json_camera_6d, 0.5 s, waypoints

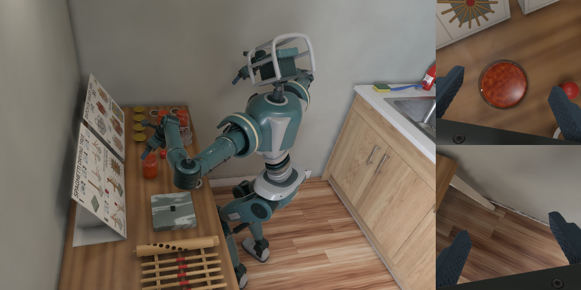R 124 -374 1854, -49 42 76, 66 -40 64, 88. L -298 23 1416, -52 53 67, 40 -54 74, 95. Base. Camera 1082, 10 -78 -62
{"right": {"position": [0.124, -0.374, 1.854], "rotation": [-0.574, -0.814, 0.083, 0.658, -0.399, 0.639], "gripper": 0.088}, "left": {"position": [-0.298, 0.023, 1.416], "rotation": [-0.754, -0.653, -0.072, 0.400, -0.543, 0.738], "gripper": 0.095}, "base": [0.000, 0.000, 0.000]}

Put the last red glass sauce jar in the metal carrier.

{"right": {"position": [0.124, -0.374, 1.854], "rotation": [-0.574, -0.814, 0.083, 0.658, -0.399, 0.639], "gripper": 0.088}, "left": {"position": [-0.309, 0.082, 1.463], "rotation": [-0.758, -0.649, -0.065, 0.399, -0.540, 0.741], "gripper": 0.095}, "base": [0.000, 0.000, 0.000]}
